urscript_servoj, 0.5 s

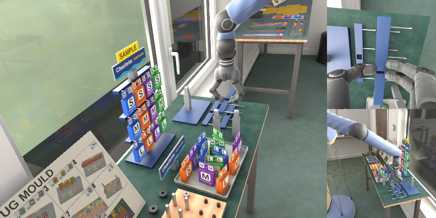R joints 83 48 -120 79 -55 3 -67, 775 -483 83, -3 1 -100, -98 -17 3, 20, tips 0 -24 158, 15 19 160, -15 19 160. Torso joints 917. Base. Camera 324 494 692, 57 -65 -50, -80 -59 -13
servoj([1.4485, 0.8351, -2.1020, 1.3803, -0.9640, 0.0523, -1.1672])
rq_move(221)
set_thumb([0.000, -0.024, 0.158])
set_index([0.015, 0.019, 0.160])
set_middle([-0.015, 0.019, 0.160])
set_torso([0.917])
set_base([0.000, 0.000, 0.0000])

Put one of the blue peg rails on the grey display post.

servoj([1.4904, 0.6883, -2.0708, 1.1513, -1.0580, 0.1753, -1.2252])
rq_move(245)
set_thumb([0.000, -0.012, 0.152])
set_index([0.015, 0.010, 0.155])
set_middle([-0.015, 0.008, 0.154])
set_base([0.000, 0.000, 0.0003])
